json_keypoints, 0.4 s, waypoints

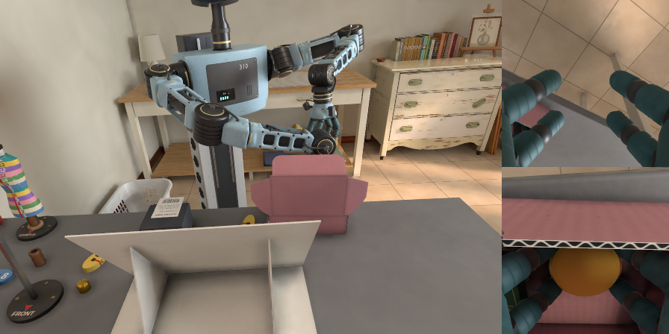R 504 44 778, 6 -4 -100, 58 81 0, 42, tips 19 -29 130, 19 29 130, -19 27 131, -19 -27 131. L 357 200 920, 11 0 -99, 0 100 0, 35, tips 18 25 131, 19 -26 131, -19 -25 131, -19 26 131. Base. Camera 1027 -490 1332, -76 45 -47, 53 84 -6
{"right": {"points": [496.7, 48.3, 898.0, 485.6, 18.6, 778.2, 521.5, 68.7, 778.3], "thumb": [19.0, -28.5, 130.2], "index": [18.6, 29.3, 130.3], "middle": [-18.6, 27.4, 130.5], "ring": [-18.6, -27.0, 130.9]}, "left": {"points": [343.7, 200.3, 1039.4, 357.4, 227.6, 920.2, 357.2, 172.8, 920.2], "thumb": [18.3, 25.5, 131.3], "index": [18.6, -25.6, 131.1], "middle": [-18.6, -25.3, 131.3], "ring": [-18.6, 25.6, 131.2]}, "base": [0.0, 0.0, 0.000]}

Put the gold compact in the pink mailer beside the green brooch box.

{"right": {"points": [496.3, 49.0, 895.3, 482.5, 14.8, 775.7, 524.0, 72.6, 775.5], "thumb": [19.0, -33.6, 131.0], "index": [18.6, 34.3, 130.3], "middle": [-18.6, 31.4, 130.5], "ring": [-18.6, -31.0, 130.9]}, "left": {"points": [344.2, 200.7, 1039.4, 357.8, 227.9, 920.2, 357.6, 173.0, 920.3], "thumb": [18.3, 25.6, 131.3], "index": [18.6, -25.6, 131.4], "middle": [-18.6, -25.4, 130.6], "ring": [-18.6, 25.9, 131.2]}, "base": [0.0, 0.2, 0.000]}
